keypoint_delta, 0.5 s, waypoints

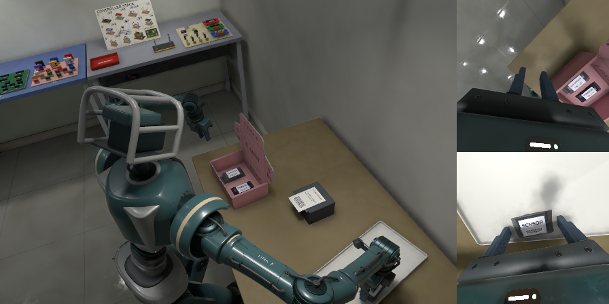R 318 1089 517, 0 100 1, 74 -1 67, 94. L -228 979 1193, 9 99 13, 78 1 -63, 30. Base. Camera 1113, -8 67 74, 99 12 0

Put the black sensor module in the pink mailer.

R498507501506500501499499495 L500500500 B500500500
